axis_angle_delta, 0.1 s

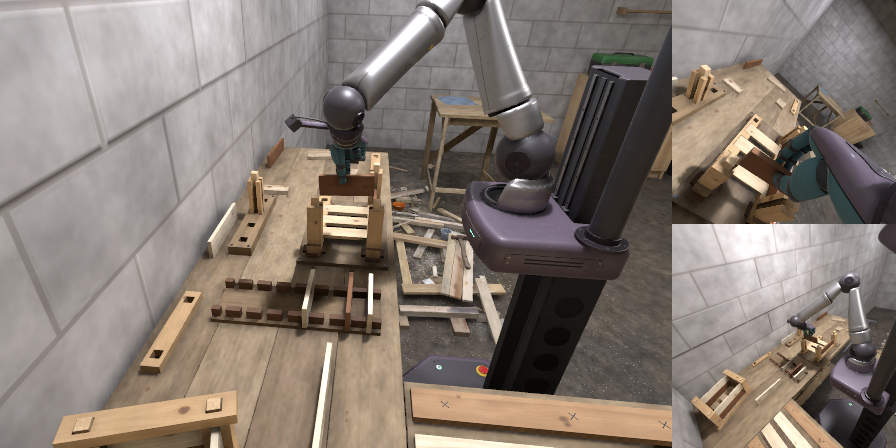R 441 -37 217, -6 -10 -99, 1 -99 10, 5, tips 15 37 124, 24 57 126, 6 57 125, -10 42 56, -22 42 51. Base. Camera 393 834 606, 6 -86 -51, -100 -9 3

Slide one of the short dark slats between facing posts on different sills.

position: 0.1 0.1 -0.7; rotation: 0.45 0.89 0.02 1.1; gripper: 0.0; thumb: 0.1 1.3 -0.4; index: -0.1 -0.6 -0.3; middle: 0.0 -0.6 -0.3; ring: 0.0 0.0 0.0; little: 0.1 -0.1 0.0
base: 0.0 0.0 0.0
